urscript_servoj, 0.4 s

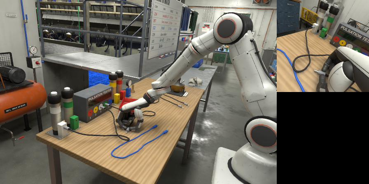R joints 23 27 115 -99 -37 98, 619 -79 -4, -4 23 -97, 98 20 1, 0, tips 25 50 153, 26 81 156, 9 62 105, -14 57 93, -30 56 84. Torso joints 503. Base. Camera 233 664 531, 39 -85 -35, -89 -44 8
servoj([0.3982, 0.4656, 2.0063, -1.7240, -0.6468, 1.7135])
rq_move(254)
set_thumb([0.025, 0.050, 0.153])
set_index([0.026, 0.081, 0.156])
set_middle([0.009, 0.062, 0.105])
set_ring([-0.014, 0.057, 0.093])
set_little([-0.030, 0.056, 0.084])
set_torso([0.503])
set_base([0.000, 0.000, 0.0000])

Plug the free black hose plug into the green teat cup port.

servoj([0.3993, 0.4468, 2.0079, -1.7483, -0.6556, 1.7473])
rq_move(255)
set_thumb([0.029, 0.079, 0.139])
set_index([0.032, 0.054, 0.140])
set_middle([0.009, 0.062, 0.097])
set_ring([-0.014, 0.057, 0.086])
set_little([-0.029, 0.057, 0.077])
set_base([0.000, 0.000, 0.0001])
